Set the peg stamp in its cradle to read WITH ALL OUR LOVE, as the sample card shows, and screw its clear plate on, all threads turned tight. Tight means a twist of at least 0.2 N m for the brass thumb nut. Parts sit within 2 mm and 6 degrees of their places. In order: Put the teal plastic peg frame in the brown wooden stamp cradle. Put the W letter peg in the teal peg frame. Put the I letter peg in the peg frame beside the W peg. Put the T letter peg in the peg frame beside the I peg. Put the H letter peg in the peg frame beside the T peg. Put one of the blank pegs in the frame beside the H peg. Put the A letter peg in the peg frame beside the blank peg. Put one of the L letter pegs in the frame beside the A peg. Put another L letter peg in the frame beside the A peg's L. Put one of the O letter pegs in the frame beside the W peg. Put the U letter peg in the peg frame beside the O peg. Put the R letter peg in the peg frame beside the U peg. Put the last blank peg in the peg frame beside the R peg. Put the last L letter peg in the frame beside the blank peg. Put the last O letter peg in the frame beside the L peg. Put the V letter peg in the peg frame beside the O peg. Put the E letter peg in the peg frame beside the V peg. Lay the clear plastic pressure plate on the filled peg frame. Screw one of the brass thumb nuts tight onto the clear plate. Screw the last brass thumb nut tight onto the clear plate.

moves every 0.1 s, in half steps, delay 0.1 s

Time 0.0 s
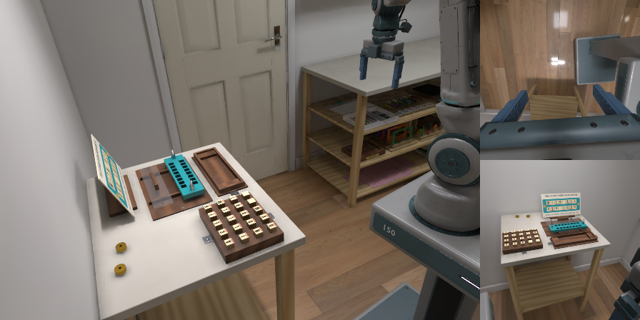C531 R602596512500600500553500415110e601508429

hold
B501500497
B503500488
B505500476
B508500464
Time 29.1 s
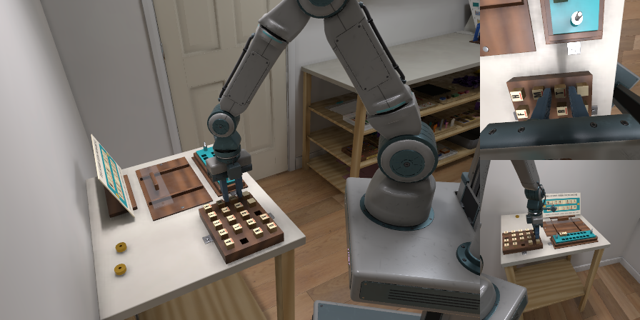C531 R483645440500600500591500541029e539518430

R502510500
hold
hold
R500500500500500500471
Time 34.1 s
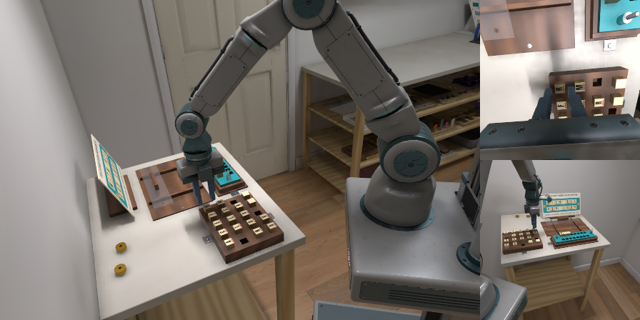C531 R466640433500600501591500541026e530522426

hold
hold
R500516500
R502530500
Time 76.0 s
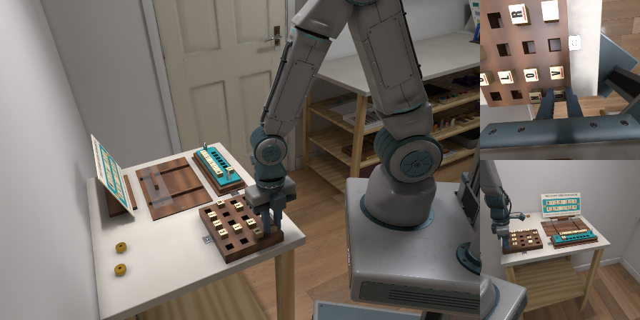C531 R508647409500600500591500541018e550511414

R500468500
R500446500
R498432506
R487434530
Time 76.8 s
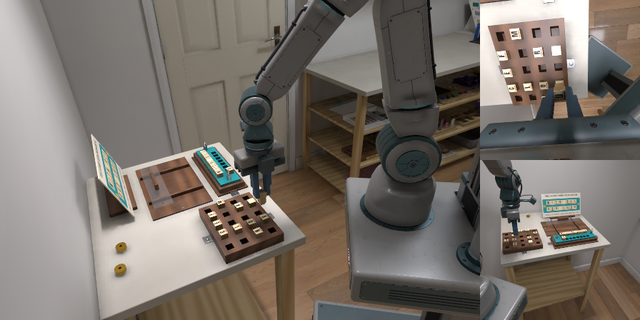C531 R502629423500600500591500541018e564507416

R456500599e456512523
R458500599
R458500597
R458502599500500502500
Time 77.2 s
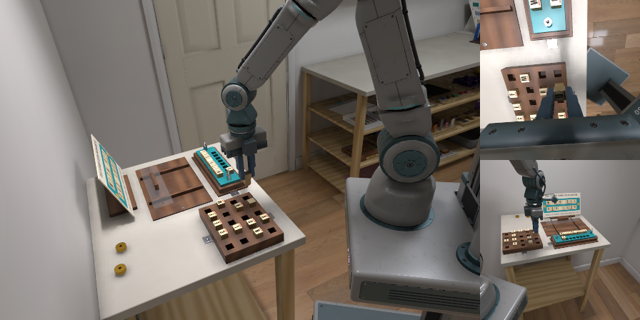C531 R493629445500600500591500541018e555510422

R458502599
R458500599
R458500597
R460508593
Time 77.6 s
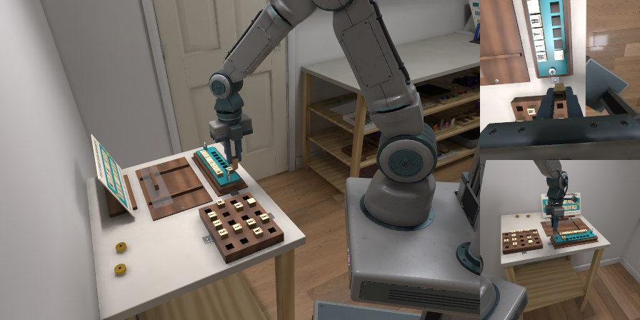C531 R484629466500600499591501541018e545515431

R464518585
R477530554
R490536522
R498522504
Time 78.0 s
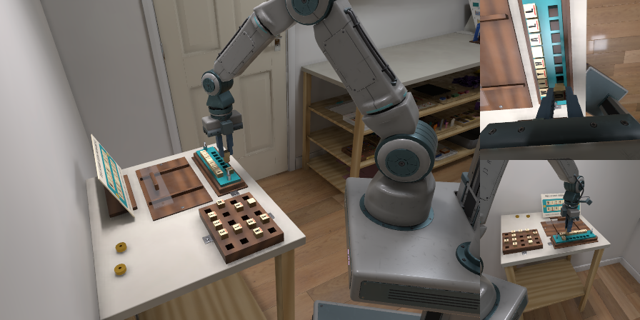C531 R478634481500600499591500541018e537522441

R500508500
hold
hold
R500516498
R502532498
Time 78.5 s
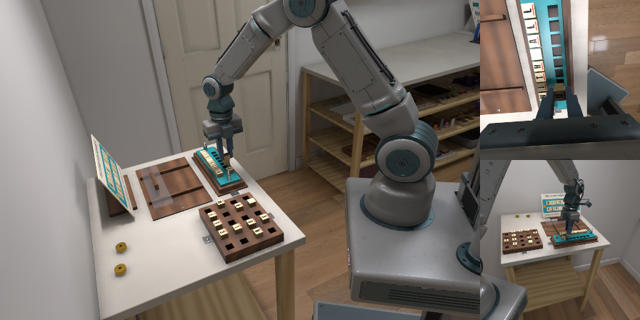C531 R478636482499600500591501541018e535523442

R502536498e484512502
R502530498e484510500
R502528500
R500526500500500500510
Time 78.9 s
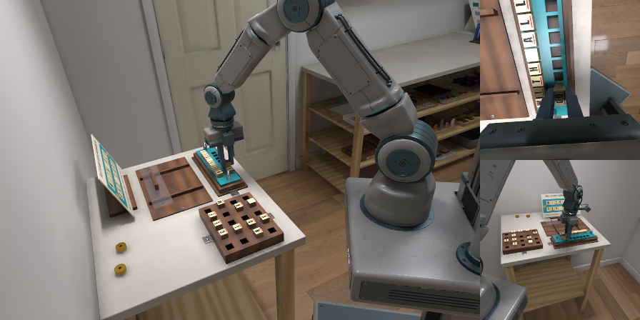C531 R478643481499600500591501541018e532526443

R500518500500500500508
hold
hold
R500494500
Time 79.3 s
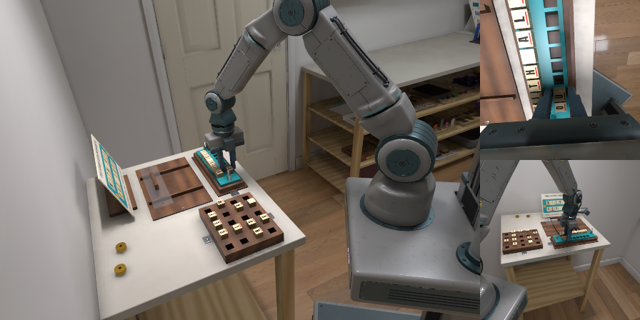C531 R478646481499600500591501541026e530527444

R500474500
R500454496
R505450472
R511460446
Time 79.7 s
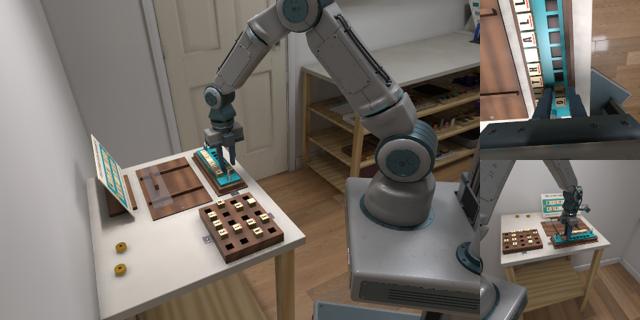C531 R478643481499600500591501541026e533525443

R514476422
R518492410
R520500404
R520500402
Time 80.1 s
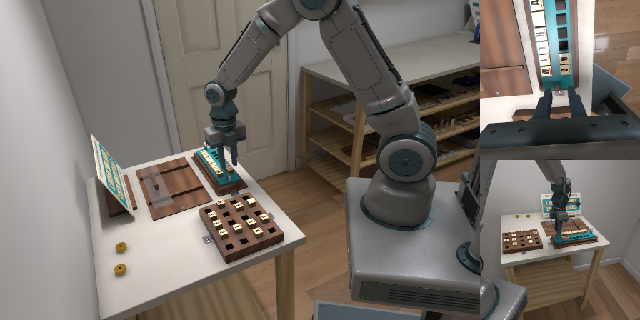C531 R481636466499600500591501541026e539518434

R520498402
R518500404
R518506408
R516514416500500498500
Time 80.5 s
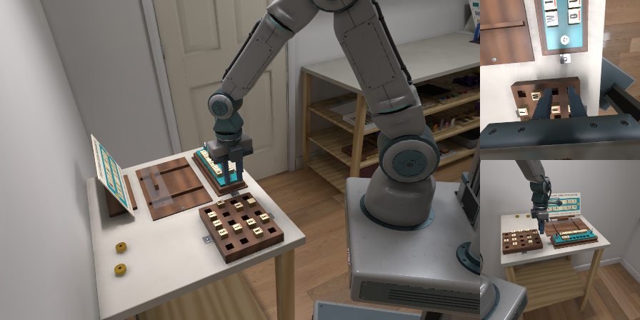C531 R485636447499600500591501541026e544514425

R511522444
R505528472
R502520492e486506492
hold
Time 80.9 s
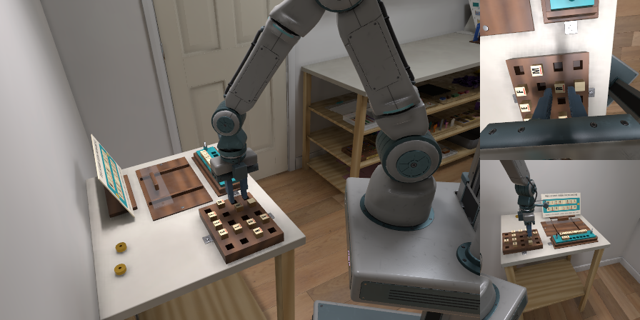C531 R487640431500600500591500541026e543514420

hold
hold
R500516502
R500530500
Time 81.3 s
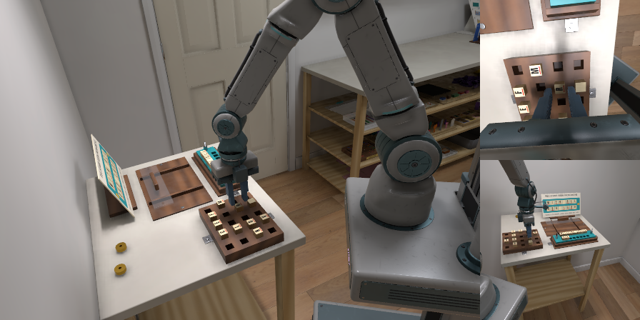C531 R487641431500600500591500541026e542515420

R500532500
R500520502
R500510502
hold
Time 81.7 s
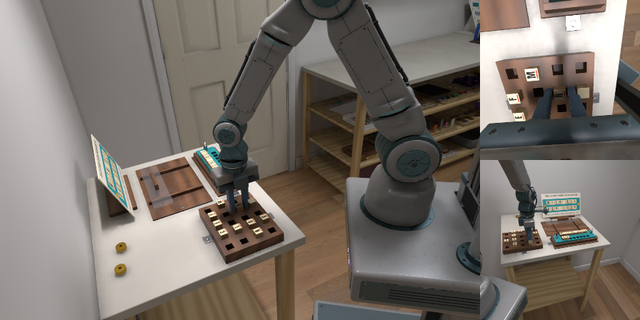C531 R487646431500600500591500541026e538517421

R500500500
R500500500500500500474
R500500500
hold
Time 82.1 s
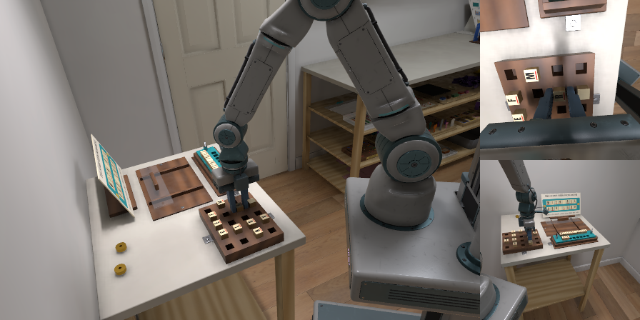C531 R487647431500600500591500541018e538517421

hold
R500496500
R500484500
R500466500
R500444500
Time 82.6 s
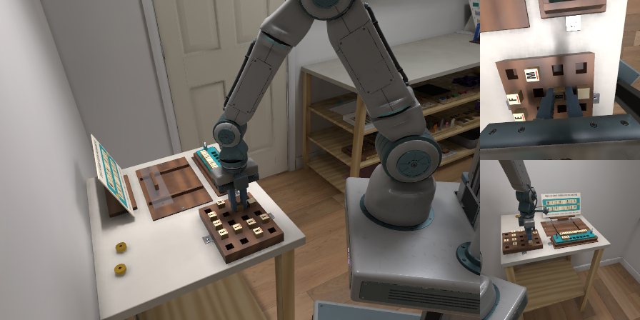C531 R487646431500600500591500541018e539516421

R498432506
R493436534
R485450566
R480472592
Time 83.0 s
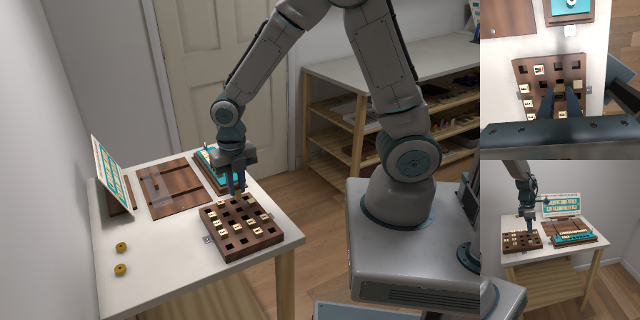C531 R487634433500600500591500541018e548512420

R476492603
R476500605500500502500
R476502607
R476500607e467524541
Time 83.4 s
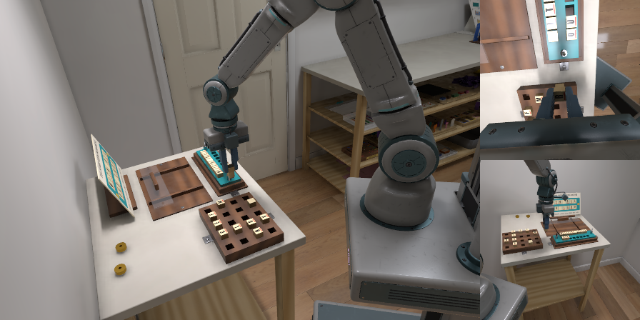C531 R482629456500600500591500541018e544515428

R476502607e465528541
R476508601
R480518592
R487530558
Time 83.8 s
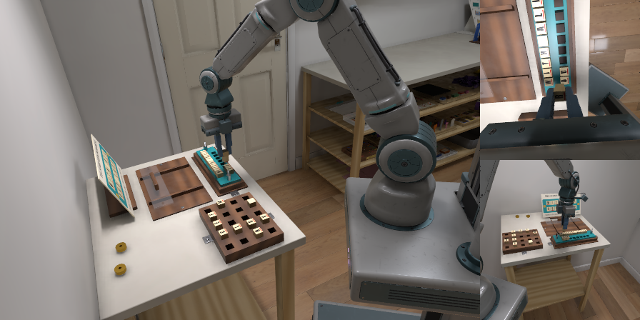C531 R478629476499600500591501541018e537521438

R494536524
R498522504
hold
hold
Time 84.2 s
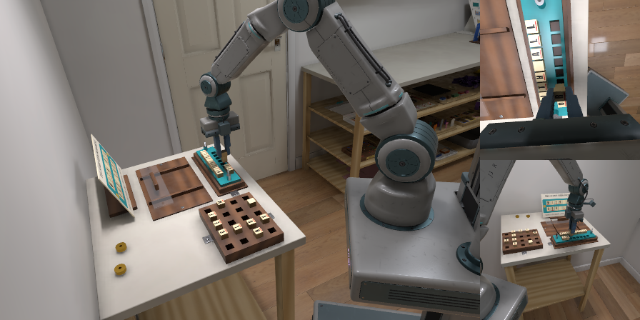C531 R476636486499600500591501541018e533525443

R502516500
R502534500
R500536500
R500530500
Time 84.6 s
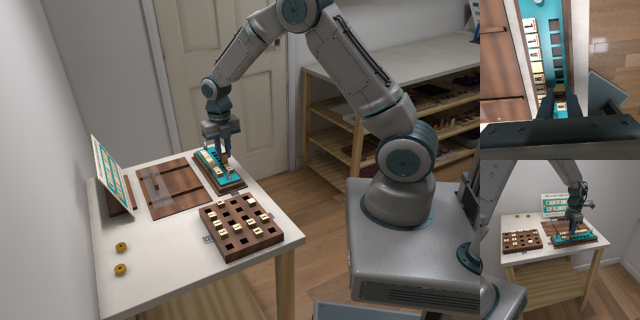C531 R476639487499600500591501541018e531527444

R502526498
R500526500500500500510
R500516500500500500508
hold
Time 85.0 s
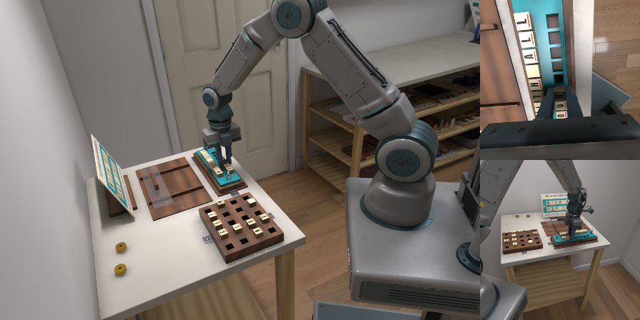C531 R476646486499600500591501541026e529529446

hold
R500496500
R500476500
R502452494
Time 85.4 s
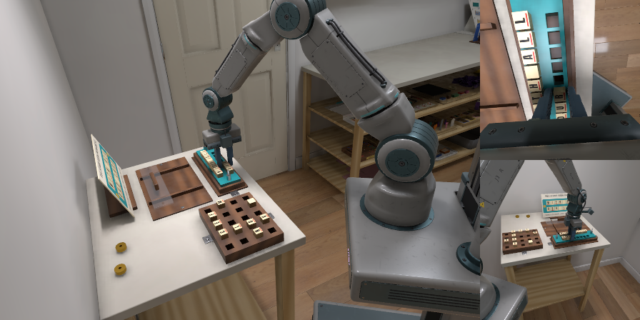C531 R476646486499600500591501541026e529529446

R511448470
R523460442
R532478419
R538492407
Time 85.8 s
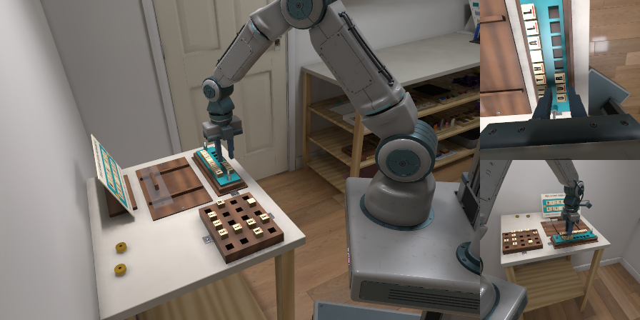C531 R478637480499600500591501541026e535523441

R540500403e533470445
R540500403
R540500403500500498500
R540500403500500498503
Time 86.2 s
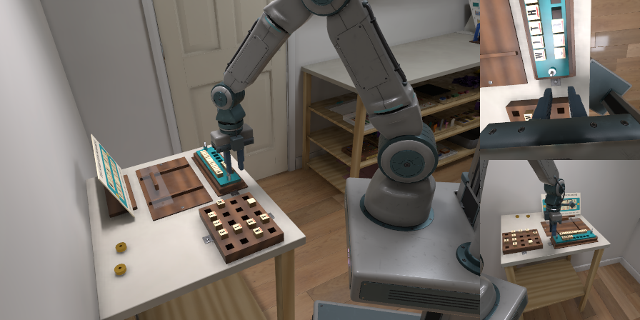C531 R486636459499600500591501541026e543516429

R538506405
R536512415
R525522443
R511528472
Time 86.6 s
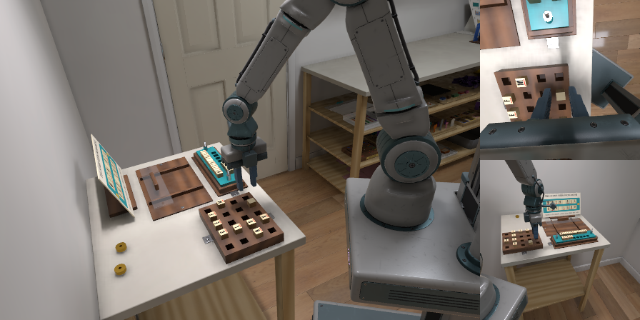C531 R495637439499600501591500541029e550512421

R504522490
hold
hold
hold
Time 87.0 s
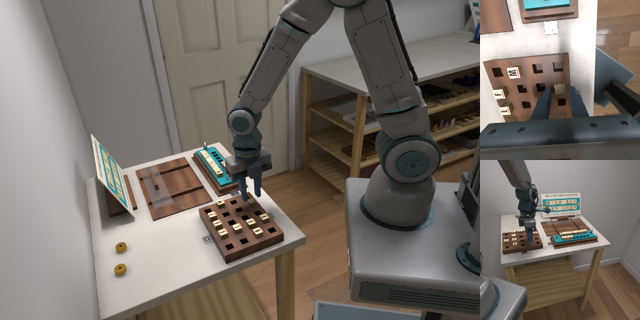C531 R496641435499600500591500541029e548512421

R498516500
R500530500
R500530500
R500520500
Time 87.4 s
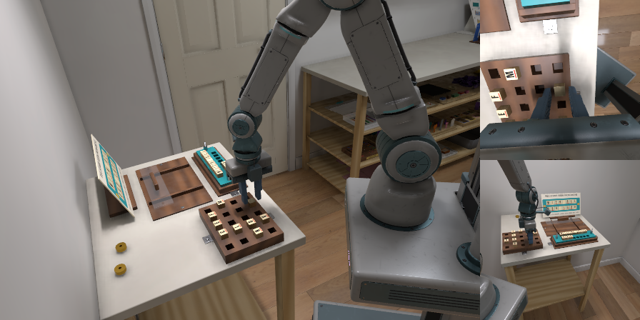C531 R496644435500600500591500541029e545514421

hold
R500502500
R500500500500500500471
hold
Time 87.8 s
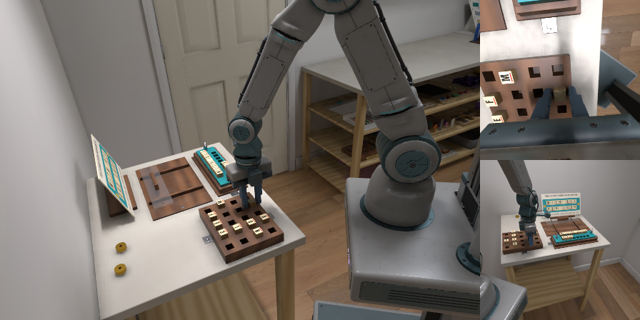C531 R496647435499600500591500541029e543515422

hold
hold
R500498500
R500484500
R500468500
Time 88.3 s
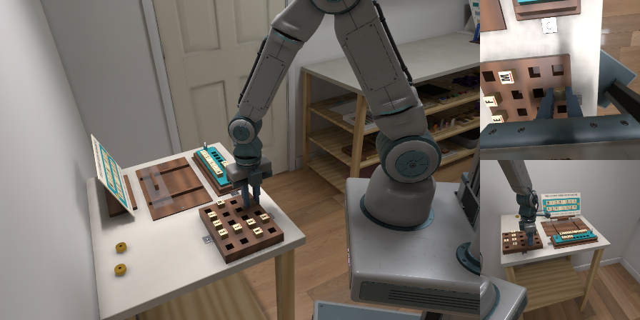C531 R496647435500600500591500541018e543515422

R500448500
R498436504
R491436526
R479446552
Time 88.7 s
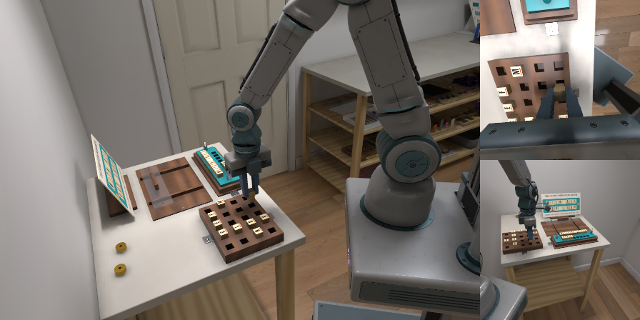C531 R496637436499600500591501541018e551511420

R470468575
R464490587
R460500593
R460502593
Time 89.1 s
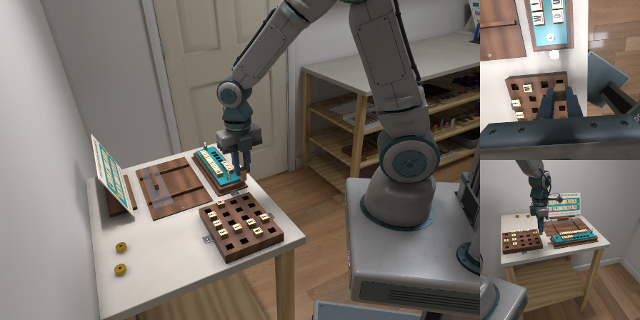C531 R490629450500600500591500541018e551512425

R462500593e457524535
R462500593e459526535
R462500591500500502500e461530541
R464502591
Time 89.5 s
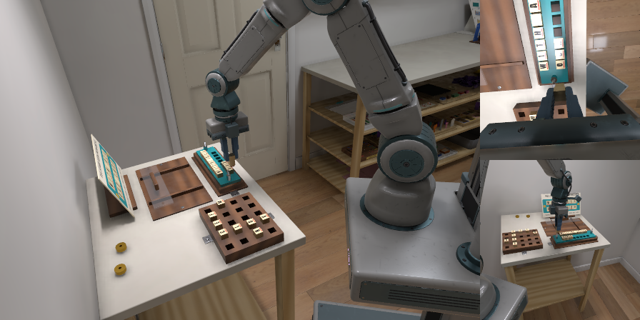C531 R482629470500600500591500541018e541517433

R466510587
R470522575
R481532546
R492532518
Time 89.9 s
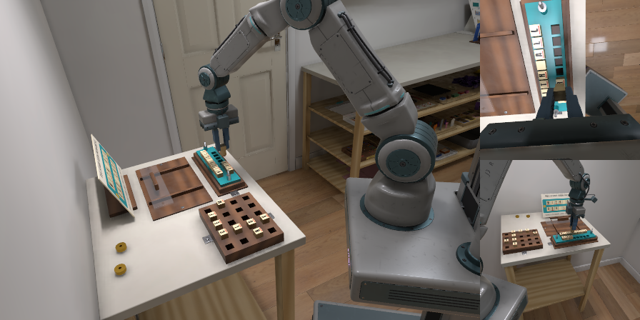C531 R476631487500600500591500541018e533525443

R498520504
hold
hold
hold
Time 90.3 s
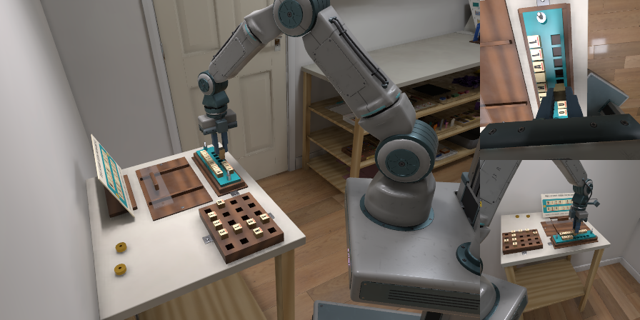C531 R474636492499600500591501541018e531528446

R500516498
R500532498
R500536498
R500528500
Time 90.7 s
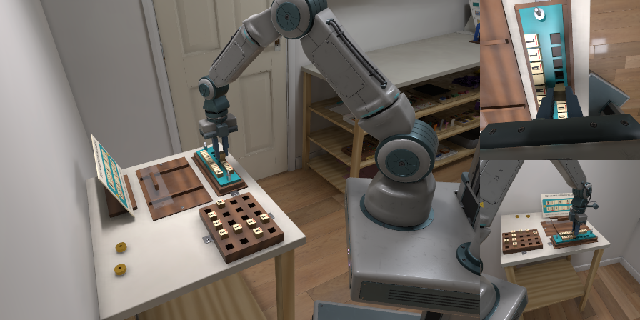C531 R474640491499600500591500541018e529529446

R500526500
R500526500500500500510
R500516500500500500508
hold
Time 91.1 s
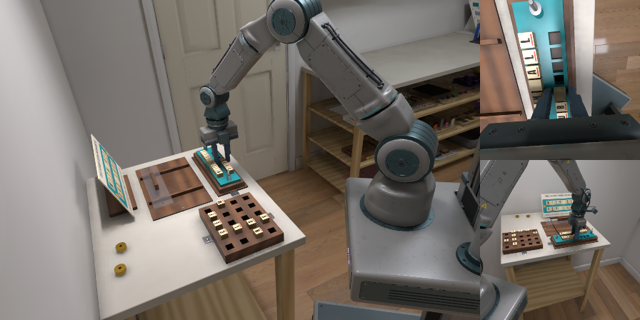C531 R474646491499600500591501541027e527532448

hold
R500496500
R500474500
R502450494
R507448464
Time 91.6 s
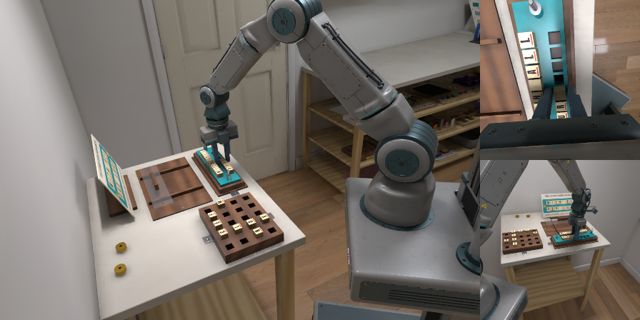C531 R474644491499600500591501541026e528531448

R513464430e523462450
R514480406
R516492396
R520500394
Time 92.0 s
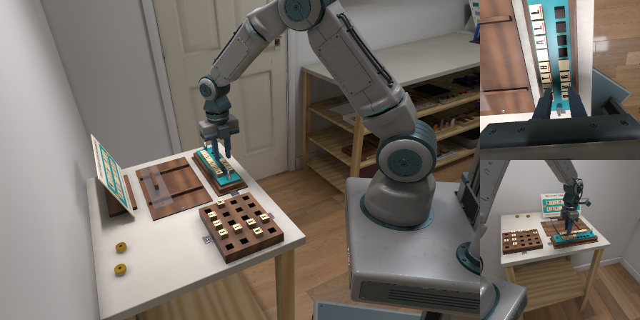C531 R476636478499600500591501541026e533523438

R520500392
R520500392
R520500392500500498500
R518500394
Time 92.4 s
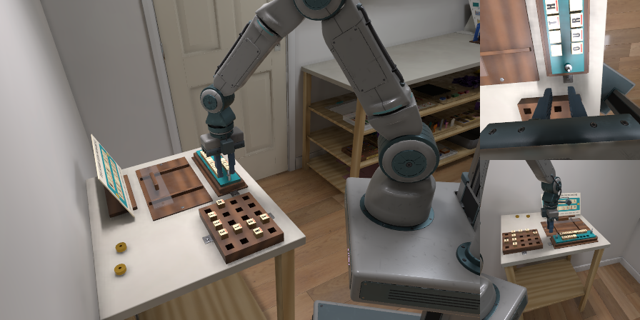C531 R480636455499600500591501541026e539517428

R518500394500500500503
R520500394
R520500394
R518504396
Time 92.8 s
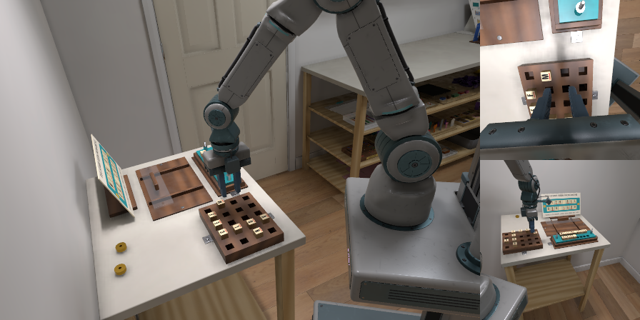C531 R483636431499600501591501541029e544514418

R516510404500500498500e503498460
R511522434e489506468
R507530466
R504522490
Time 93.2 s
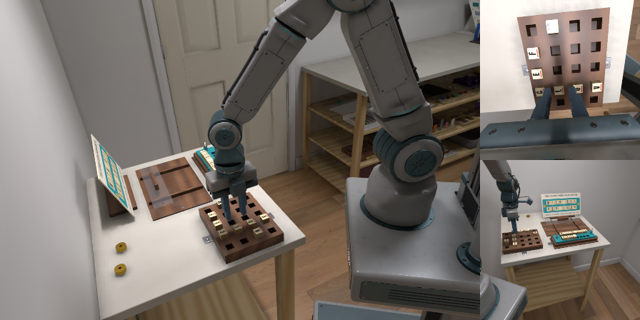C531 R486637413500600501591500541029e544513411

R500508498
hold
hold
hold
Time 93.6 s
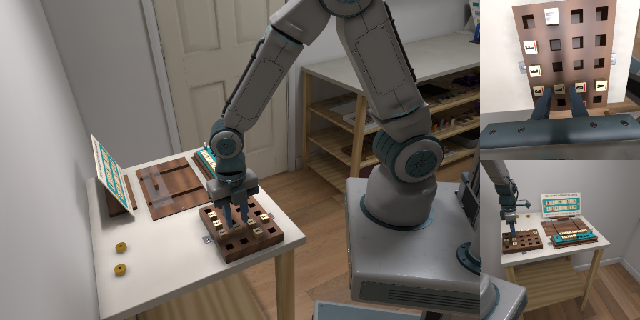C531 R487641410500600501591500541029e542515410

hold
R500514500
R500530500
R500530500
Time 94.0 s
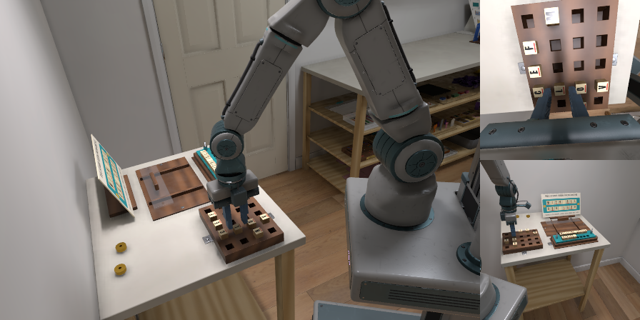C531 R487643410500600501591500541029e542515410

R500520500
R502510500
hold
hold
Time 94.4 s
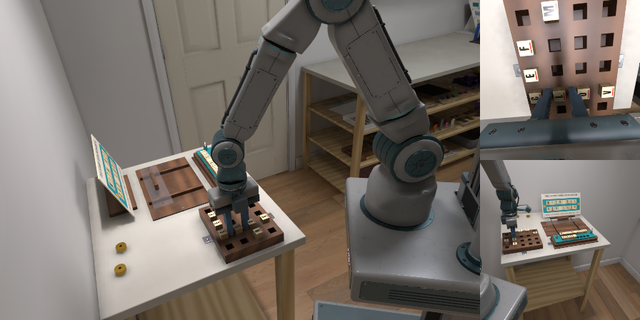C531 R487647410500600501591500541029e538517410

R500500500498500500471
hold
hold
hold
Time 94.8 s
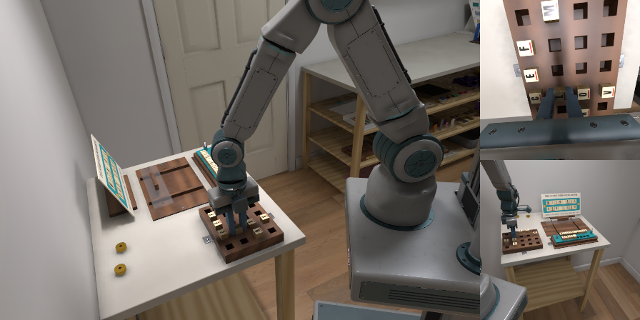C531 R487647410500600500591500541018e538517410

R500496500
R500484500
R500468500
R500446500
R498432506
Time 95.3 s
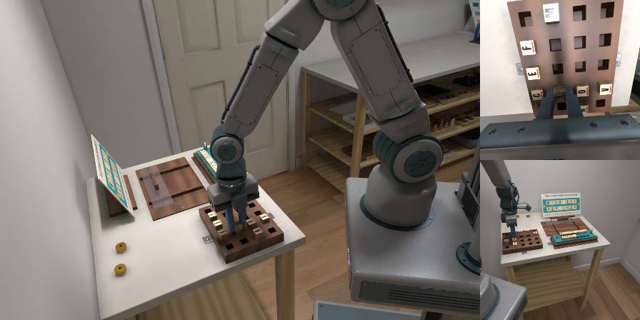C531 R487644410500600500591500541018e540515410

R495434532
R489448562500500500500
R482472586
R480492598
